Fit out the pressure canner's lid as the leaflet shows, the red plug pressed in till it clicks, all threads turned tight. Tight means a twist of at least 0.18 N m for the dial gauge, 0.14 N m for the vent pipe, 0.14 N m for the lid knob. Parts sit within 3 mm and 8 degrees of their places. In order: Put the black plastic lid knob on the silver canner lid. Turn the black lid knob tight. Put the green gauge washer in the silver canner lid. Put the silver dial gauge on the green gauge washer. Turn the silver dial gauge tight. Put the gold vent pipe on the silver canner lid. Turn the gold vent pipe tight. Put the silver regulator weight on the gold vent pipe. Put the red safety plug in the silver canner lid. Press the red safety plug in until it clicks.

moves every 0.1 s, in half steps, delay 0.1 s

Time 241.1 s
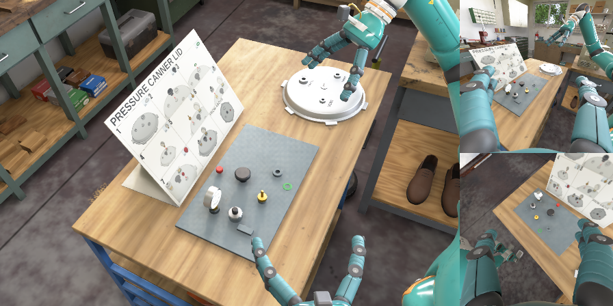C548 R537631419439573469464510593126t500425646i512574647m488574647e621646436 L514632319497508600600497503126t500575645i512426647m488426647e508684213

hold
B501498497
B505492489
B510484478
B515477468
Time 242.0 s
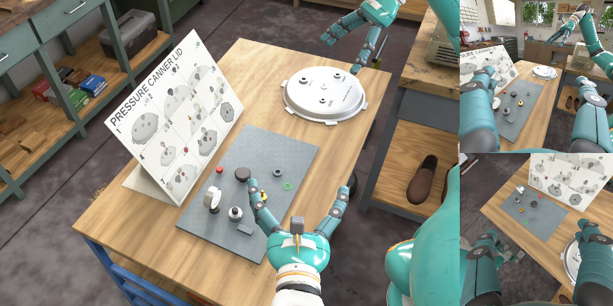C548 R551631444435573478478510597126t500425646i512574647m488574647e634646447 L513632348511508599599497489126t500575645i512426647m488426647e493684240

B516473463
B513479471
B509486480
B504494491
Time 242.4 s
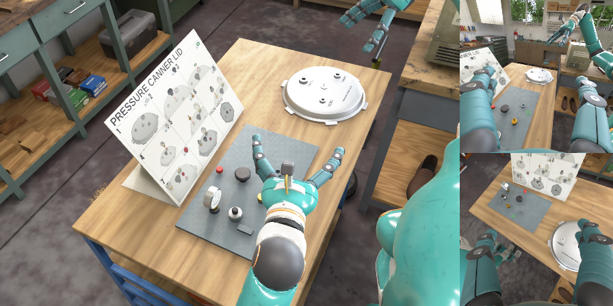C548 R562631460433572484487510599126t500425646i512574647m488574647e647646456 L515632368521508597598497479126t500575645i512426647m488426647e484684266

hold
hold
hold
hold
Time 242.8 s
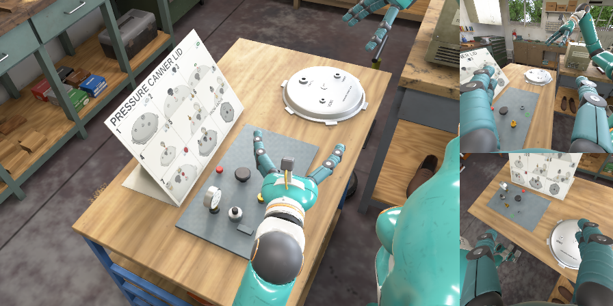C548 R564631461433573485489510599126t500425646i512574647m488574647e649646456 L516632370522508597597497478126t500575645i512426647m488426647e483684269

hold
hold
hold
R490524488495502504500t500506500i500494500m500494500 L478500490500492500500
R478554477487506506500t500512500i500488500m500488500 L452500479500484500500
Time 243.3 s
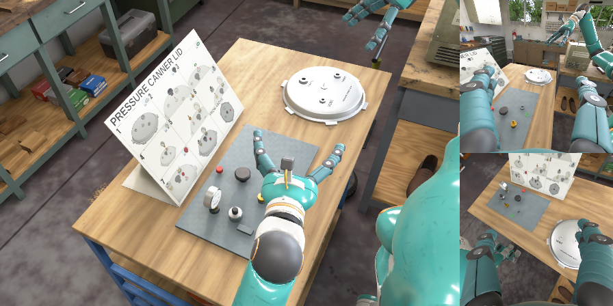C548 R564631461433573485489510599126t500425646i512574647m488574647e649646456 L516632370522508597597497478126t500575645i512426647m488426647e483684269

R466582464480508510500 L431500465500478500500
R457600454476510511500t500510499i500490499m500490499 L418500452500472500500
R453608449474510510500t500507500i500489500m500489500 L416500444500470500500
R450608446471510509500t500506500i500489500m500489500e520564471 L418500441500468500500
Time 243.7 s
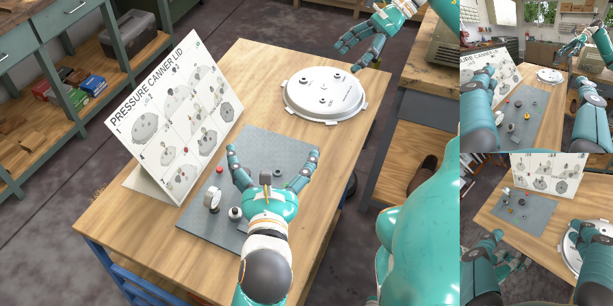C548 R556647454427566480494522597107t500437646i512561647m488561647e653659453 L501632363506508599600497494126t500575645i512426647m488426647e485684258

R446606445473512506500t500505500i500488500m500488500e516546476 L420500436500468500500
R442604446473512500500t500506500i500489500m500489500e503530489 L425500431500470500500
R435598444474514491500t500507500i500489500m500489500e482504510 L430500427500470500500
R429584444476516484500t500508500i500495500m500495500e459474531 L436498427500470500500
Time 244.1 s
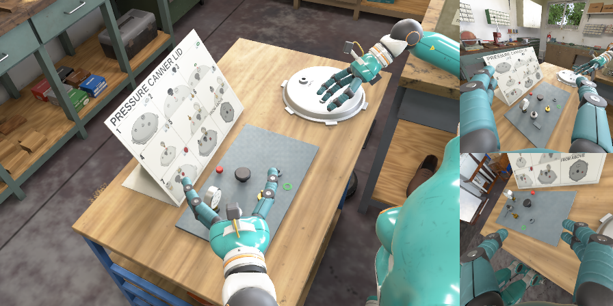C548 R544671442423558473501542591086t500445646i512548647m488548647e656669449 L483632348483508598598497517126t500575645i512426647m488426647e492685244

R436562453483516478500t500509500i500496500m500496500 L450502438500476500500
R448538466489514476500t500509500 L465502454500482500500
R453526470493512477500t500501500i500495500m500495500 L471500461500484500500
R454526472494512479500t500498500i500499500m500499500 L474500462500484500500
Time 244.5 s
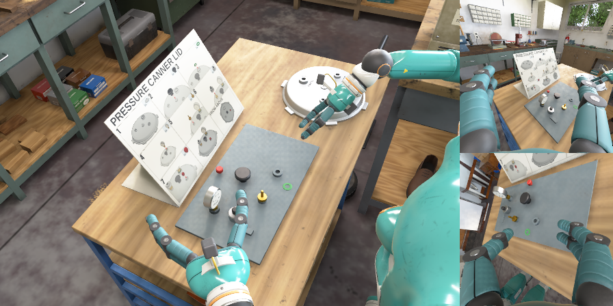C548 R531685432430566473517553583070t500454646i512541647m488541647e645660457 L472632335466508594594497535126t500575645i512426647m488426647e499686235

R458520477496514478500t500501500i500499500m500499500e421464530 L477500465500486500500
R463510482499514477500t500515498i500491499m500491499e417498523 L483500470500490500500
R464506484499512477500t500504500i500501500m500501500e415526517 L485500471500492500500
R463504482499512477500t500501500e407540511 L487500472500490500500
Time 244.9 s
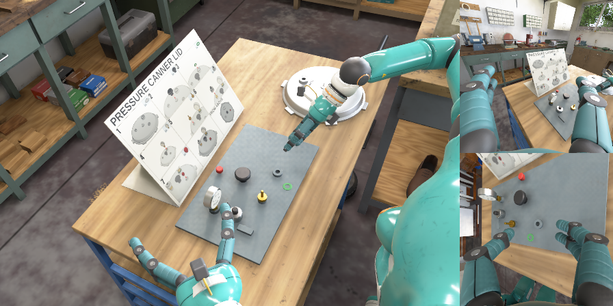C548 R522689426439576477534551579064t500457646i512538647m488538647e627652464 L467632327456508590590497544126t500575645i512426647m488426647e503687231

R465506479499512477500 L487502472500490500500
R463504480501510477500 L487498472500490500500
R458504477501512475500 L485498471502490499500
R446504473504520465500 L487500471502490499500
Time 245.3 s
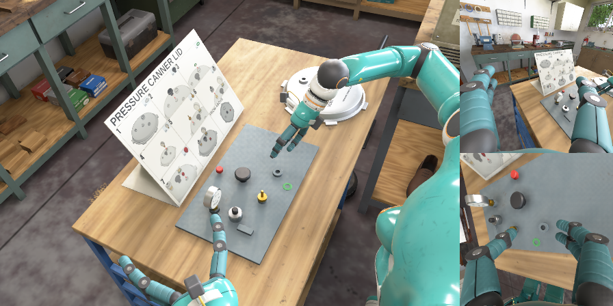C548 R514691422452586481549544575064t500459646i512540647m488540647e607659466 L464632320450508586586497550126t500575645i512426647m488426647e505688229

R433502466508524456500 L486502469500490500500
R426500464509526453500 L486500469500490500500
R431500465512524457500e357464441 L491500478500494500500
R440498468513522461500e380444440 L498500492
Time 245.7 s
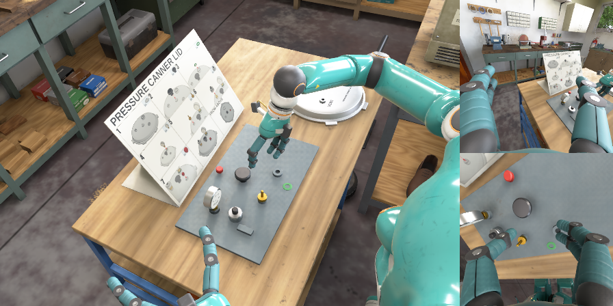C548 R501692415478597491572523566065t500459646i512540647m488540647e574660458 L461632314443508582582497557126t500575645i512426647m488426647e509689227

R458496479511518474500e419450453
R476498489506510486500e456470472
R490498495503504495500e481484487
R498500499
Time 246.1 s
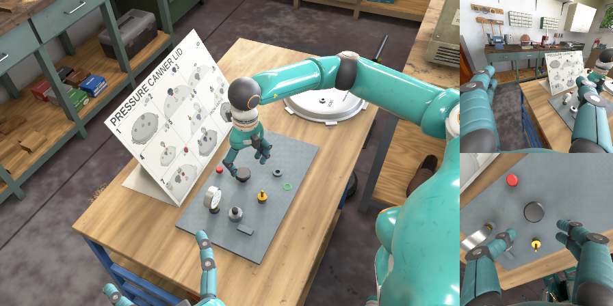C548 R492692411499600499582502557065t500459646i512540647m488540647e555650448 L460632312443508582582497558126t500575645i512426647m488426647e509689226

hold
R500500500500500500500
hold
hold
R494512508t500505500i500495500m500495500e501494502
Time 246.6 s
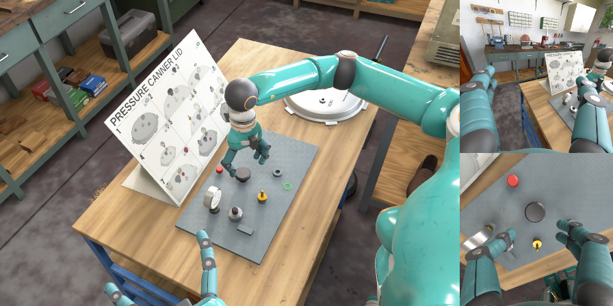C548 R491691410500600500583500556065t500459646i512540647m488540647e554649447 L460632313443508582582497557126t500575645i512426647m488426647e509689226

R488526514e503490503
R486540517t500505500i500495500m500495500e502502501
R486548517t500505500i500495500m500495500
R493546511t500505500i500495500m500495500
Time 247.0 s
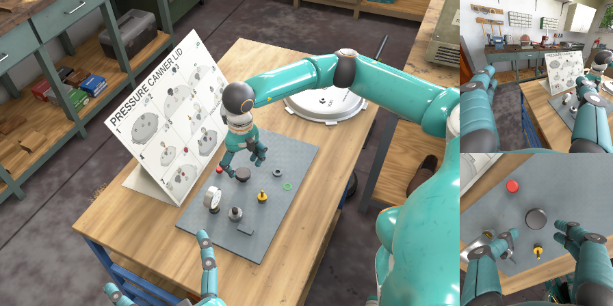C548 R489695412500600500583500556057t500462646i512537647m488537647e554648448 L460632313443508582582497557126t500575645i512426647m488426647e509689226

R497534503t500505500i500495500m500495500
R500518500t500505500i500495500m500495500
Rt500505500i500495500m500495500
R500500500t500506500i500495500m500495500
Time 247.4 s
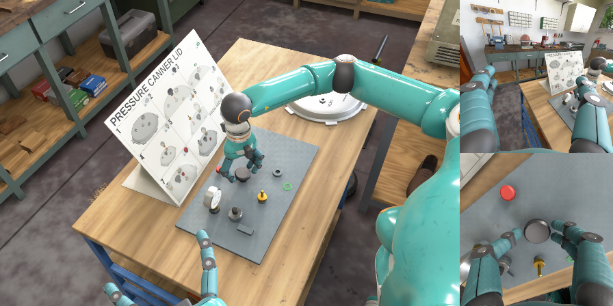C548 R488704414500600500583500556047t500468646i512532647m488532647e554652447 L460632313443508582582497557126t500575645i512426647m488426647e509689226

Rt500506500i500494500m500494500
Rt500501500i500494500m500494500
Rt500504499i500497499m500497499
Rt500509497i500494498m500494498
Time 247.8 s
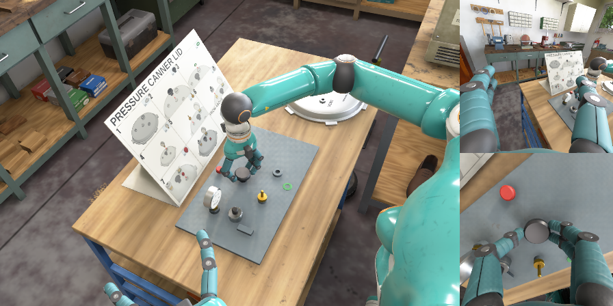C548 R488704414500600500583500556038t500471646i512526647m488526647e555652447 L460632313443508582582497557126t500575645i512426647m488426647e509689226

Rt500515495i500492497m500492497
Rt500515495i500491497m500491497
Ri500490498m500490498
Ri500489497m500489497
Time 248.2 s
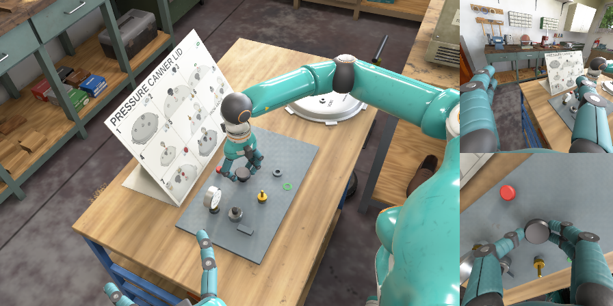C548 R488704414500600500583500556036t500474645i512526646m488526646e555652447 L460632313443508582582497557126t500575645i512426647m488426647e509689226

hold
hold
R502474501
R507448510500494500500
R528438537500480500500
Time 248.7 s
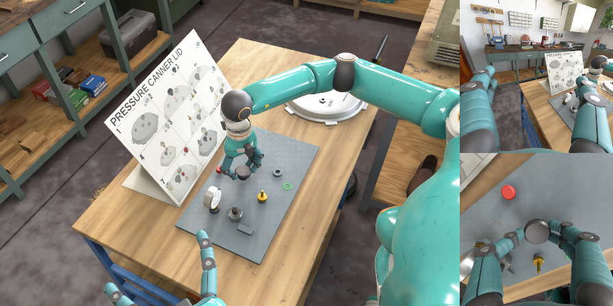C548 R488700414500600500582500557036t500474645i512526646m488526646e555651448 L460632313443508582582497557126t500575645i512426647m488426647e509689226

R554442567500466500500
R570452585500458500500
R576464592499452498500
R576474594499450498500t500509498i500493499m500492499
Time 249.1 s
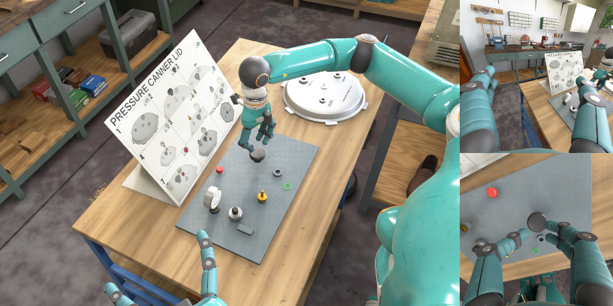C548 R500689429499600500564500576019t500483642i512519645m488519645e566644456 L461632313443508582582497557126t500575645i512426647m488426647e509689226

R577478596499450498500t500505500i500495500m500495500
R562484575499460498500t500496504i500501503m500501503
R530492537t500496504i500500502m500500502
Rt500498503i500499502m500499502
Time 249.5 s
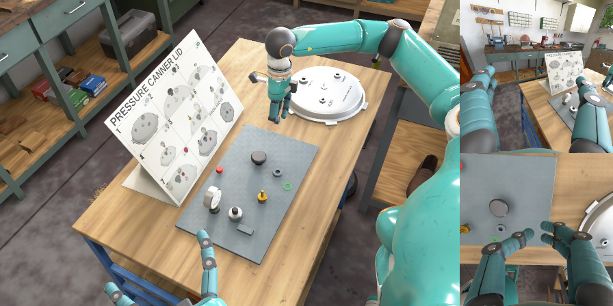C548 R515685447500600500537500593012t500486643i512515645m488515645e586640464 L461632313443508582582497557126t500575645i512426647m488426647e509689226

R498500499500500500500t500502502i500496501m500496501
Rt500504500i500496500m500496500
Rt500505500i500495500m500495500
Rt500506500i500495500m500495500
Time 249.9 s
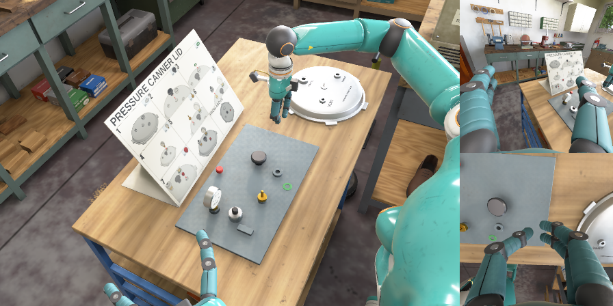C548 R515684447500600500537500593009t500487646i512513647m488512647e587639464 L460632313443508582582497557126t500575645i512426647m488426647e509689226

Ri500495500m500495500
Rt500505500i500495500m500495500
R496502495500494500500t500493500i500506500m500506500
R483510478500476500500t500483500i500515500m500516500
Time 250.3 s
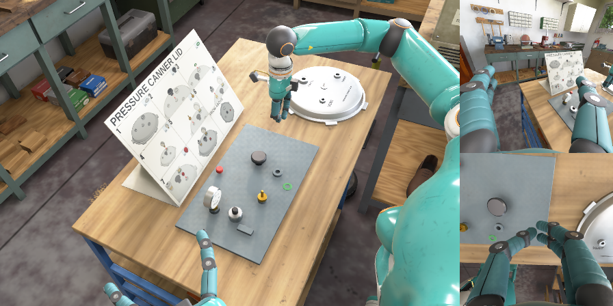C548 R515685447500600500536500593000t500493646i512507647m488507647e587639464 L460632313443508582582497557126t500575645i512426647m488426647e509689226

R466518458500456500500t500475500i500524500m500524500
R447526437500434500500t500474500i500526500m500526500
R443530428500424500500
R454526443500438500500
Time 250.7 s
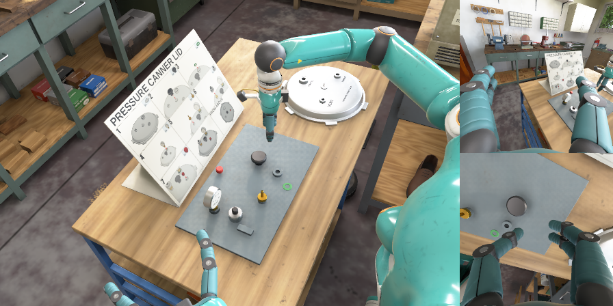C548 R506689436500600500497500600048t500467646i512531647m488531647e578643462 L460632313443508582582497558126t500575645i512426647m488426647e509689226

R470516463500460500500
R483508478500478500500
R492506488498488501500
R496502495
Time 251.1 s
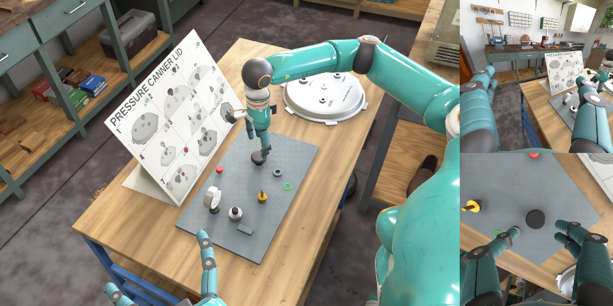C548 R500692429500600500470500595061t500461646i512538647m488538647e568646457 L460632313443508582582497558126t500575645i512426647m488426647e509689226

R499500498500498500500
R500500500
hold
hold
hold
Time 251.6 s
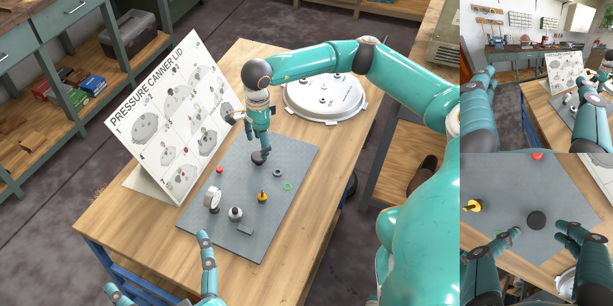C548 R500693428500600500468500595061t500460646i512538647m488538647e568646457 L460632313443508582582497557126t500575645i512426647m488426647e509689226

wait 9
R500512500t500505500i500495500m500495500
R500526500
R500538500t500505500i500495500m500495500
R498544499t500505500i500495500m500495500
R498540499t500505500i500495500m500495500
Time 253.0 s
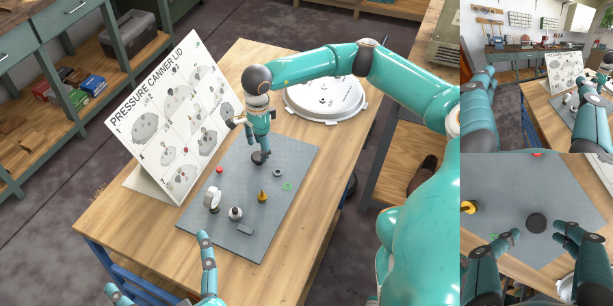C548 R500698428500600500468500595052t500465646i512534647m488534647e568648457 L460632313443508582582497557126t500575645i512426647m488426647e509689226

R500530500t500506500i500495500m500495500
R500514500t500506500i500495500m500495500
Rt500506500i500495500m500494500
Rt500506500i500495500m500495500
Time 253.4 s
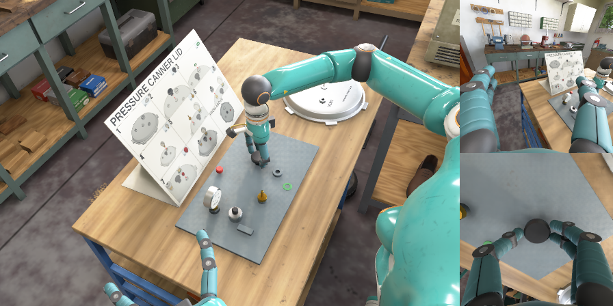C548 R499704428500600500469500595041t500471646i512529647m488529647e568652457 L460632313443508582582497557126t500575645i512426647m488426647e509689226

Rt500502500i500499500m500499500
Rt500506498i500496499m500495499
Rt500511496i500492497m500491497
Rt500515495i500489497m500488497
hold
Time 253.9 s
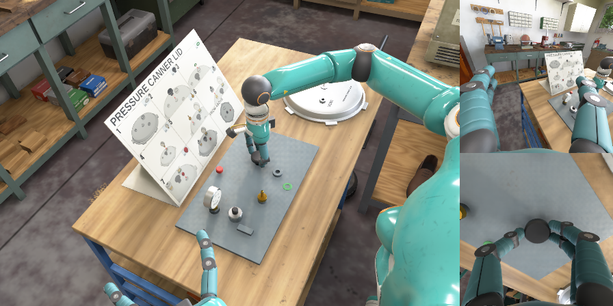C548 R499704428500600500468500595037t500473646i512527647m488527647e568652457 L460632313443508582582497557126t500575645i512426647m488426647e509689226

hold
R503476503
R507450508
R527438534500496500500
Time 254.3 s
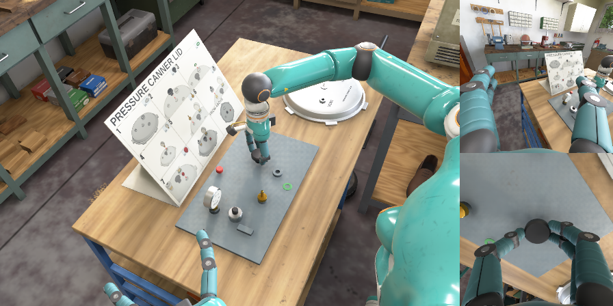C548 R500700429500600500468500595036t500474645i512526646m488527647e569651457 L460632313443508582582497557126t500575645i512426647m488426647e509689226

R550438560500492500500
R564448581500492500500
R572462587499490498500
R575470590499488498500
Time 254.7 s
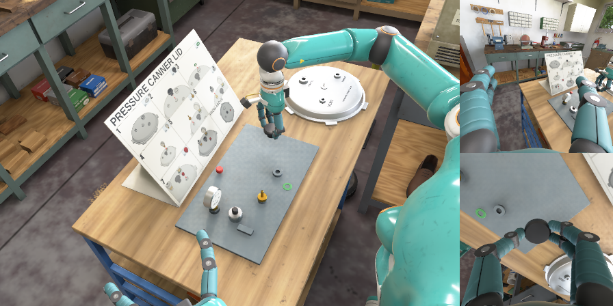C548 R511688443500600500463500593036t500474645i512526646m488527647e580643462 L461632313443508582582497557126t500575645i512426647m488426647e509689226

R574476593500488500500
R574482593500490500500
R576486592499490498500
R576490594499488498500
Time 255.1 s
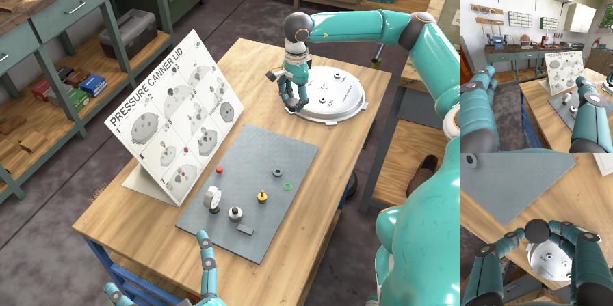C548 R526684461500600500456500590036t500474645i512526646m488527647e600637466 L460632313443508582582497557126t500575645i512426647m488426647e509689226

R576496594500488500500
R576502592500488500500
R576508592500488500500
R576512592499490498500
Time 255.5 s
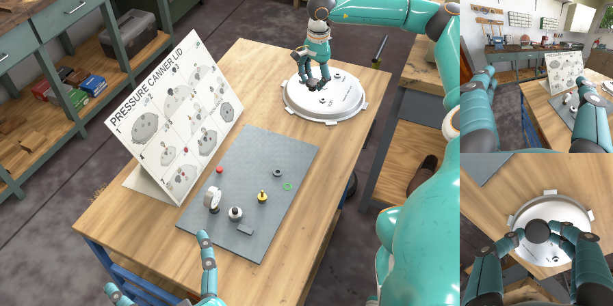C548 R544683484500600500447500585036t500474645i512526646m488527647e615632465 L460632313443508582582497557126t500575645i512426647m488426647e509689226

R572514585501490498500
R555512565502492499500
R539508545502494499500
R521504527
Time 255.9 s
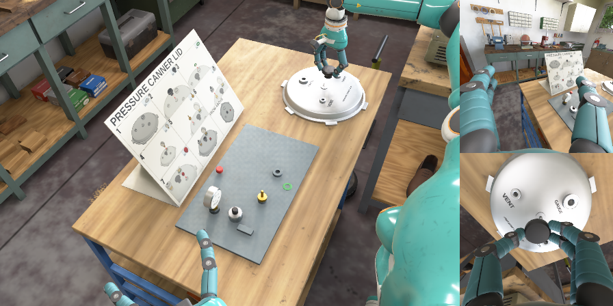C548 R558686500500600500442500581036t500474645i512526646m488527647e623629464 L460632313443508582582497557126t500575645i512426647m488426647e509689226

R510504514500498500500
R504502505
hold
hold
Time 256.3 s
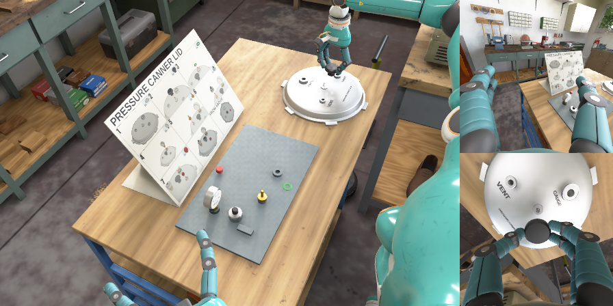C548 R560687503500600500441500581036t500474645i512526646m488527647e624628463 L460632313443508582582497557126t500575645i512426647m488426647e509689226

hold
R500500500
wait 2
R488508493
R475518487
R475524487
R483522491e490500501
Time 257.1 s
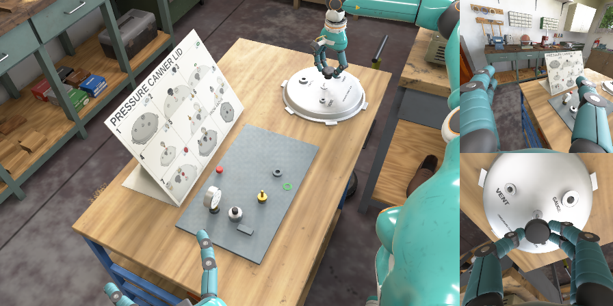C548 R557689501500600500441500581036t500474645i512526646m488527647e622630464 L460632313443508582582497557126t500575645i512426647m488426647e509689226

R492516494e494500502
R498510499
hold
hold
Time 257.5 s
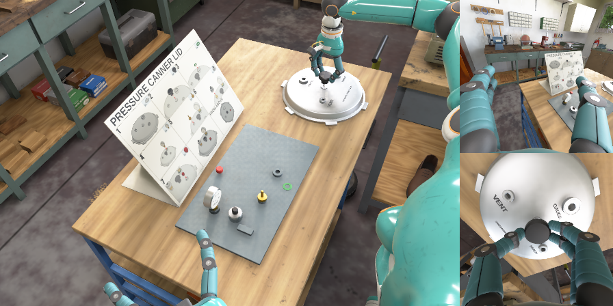C548 R555693501500600500441500581036t500474645i512526646m488527647e621631464 L461632313443508582582497557126t500575645i512426647m488426647e510689226

hold
hold
R500504500
R500508500
R500510500
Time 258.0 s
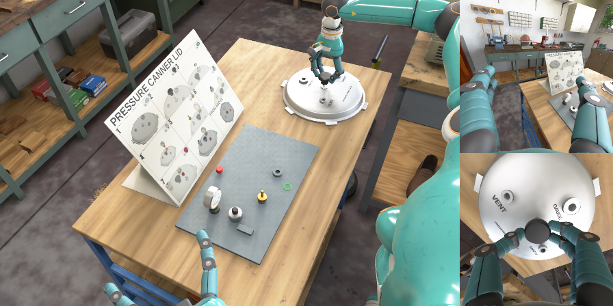C548 R555693501500600500441500581036t500474645i512526646m488527647e621631465 L460632313443508582582497557126t500575645i512426647m488426647e510689226

R500510500
R500512500
R500510500
R500506500
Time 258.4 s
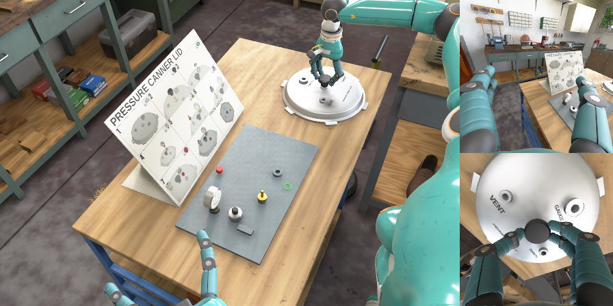C548 R555695500500600500441500581036t500473645i512526646m488527647e621632465 L460632313443508582582497557126t500575645i512426647m488426647e510689226

R500500500
hold
hold
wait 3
R498500501500544500500
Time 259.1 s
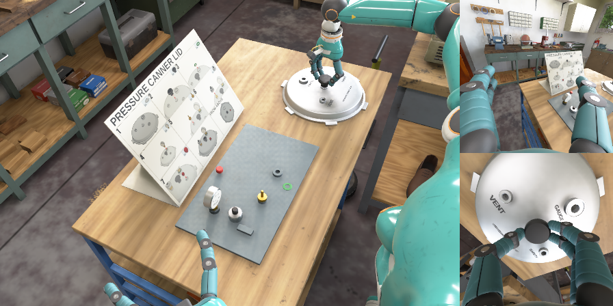C548 R555695500500600500441500581036t500473645i512526646m488527647e621632465 L460632313443508582582497557126t500575645i512426647m488426647e510689226

R498500501500590500500
R496500501502608501500
R496500501502608501500
R498500501500608500500
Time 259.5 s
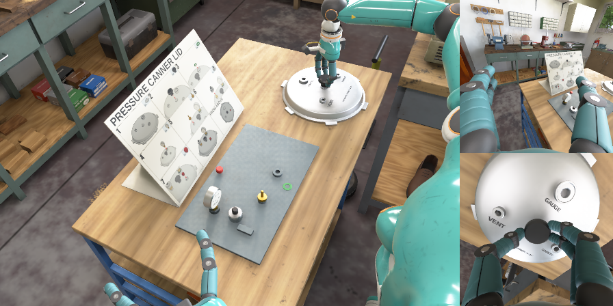C548 R555695500500600500491500600036t500473645i512526646m488527647e621632465 L460632313443508582582497557126t500575645i512426647m488426647e510689227

R496502501500610500500
R496502501502610499500
R496500501502608501500
R499500502501608502500
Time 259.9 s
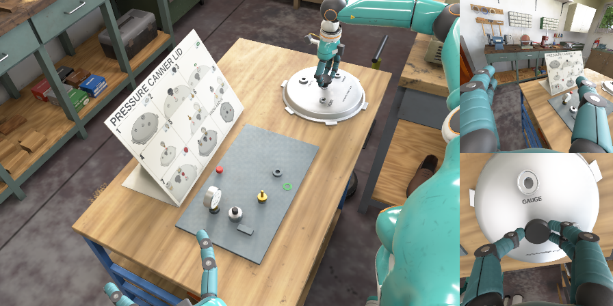C548 R555695501500600500567500574036t500474645i512526646m488527647e620632465 L461632313443508582582497557126t500575645i512426647m488426647e510689227

R499502502501610502500m500488496
R499502502502610499500
R499500502502608499500e496496499
R499500502500608500500
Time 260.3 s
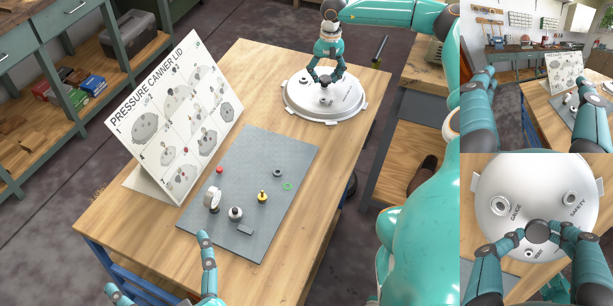C548 R555696501500600500599500511036t500474645i512526647m488527647e620632465 L461632313443508582582497557126t500575645i512426647m488426647e510689226

R499502502501608502500
R498500501502608499500
R498500501502610499500
R499502502502610501500
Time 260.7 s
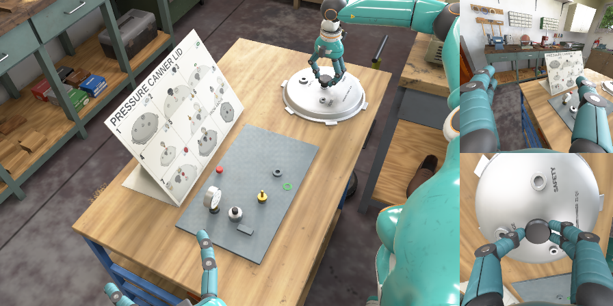C548 R555696501500600500569500428036t500474645i512527647m488527646e620632465 L461632313443508582582497557126t500575645i512426647m488426647e510689227

R500500500502608501500
R500500500500608500500
R500502500500608500500
R498500501502608501500
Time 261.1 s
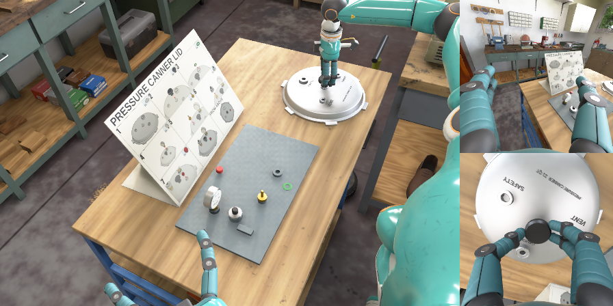C548 R555696501500600500504500400036t500474645i512527647m488527646e620632465 L461632313443508582582497557126t500575645i512426647m488426647e510689227

R498500501502610501500e499492498 Le498500501
R498500501502610499500
R498500501500608500500
R498500501502608501500
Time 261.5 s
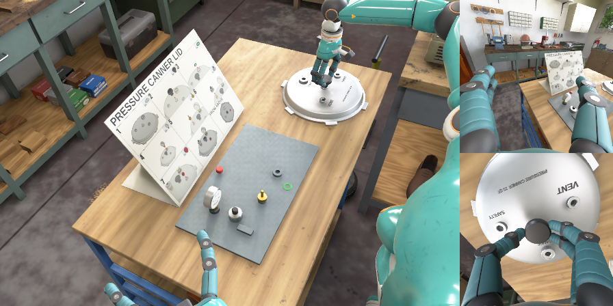C548 R556696501500600500422500437036t500474645i512527646m488527646e620631465 L461632313443508582582497557126t500575645i512426647m488426647e510689227

R498500501502602501500
R498500501500564500500
R499500502500522500500
hold
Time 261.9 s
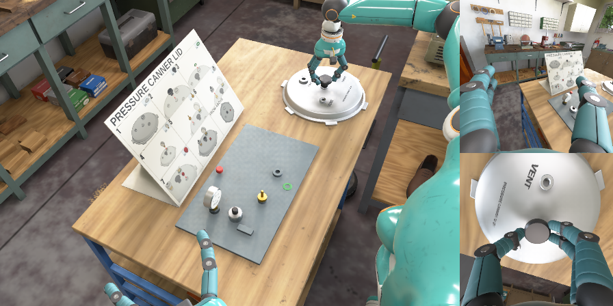C548 R556696501500600500400500500036t500473645i512526646m488527646e620630464 L461632313443508582582497557126t500575645i512426647m488426647e510689227

hold
R500500500500500500500
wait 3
Rt500509498i500494499m500493499
R499500502500496500500t500501500i500499500m500499500
R499500502502492499500t500499500i500501500m500501500
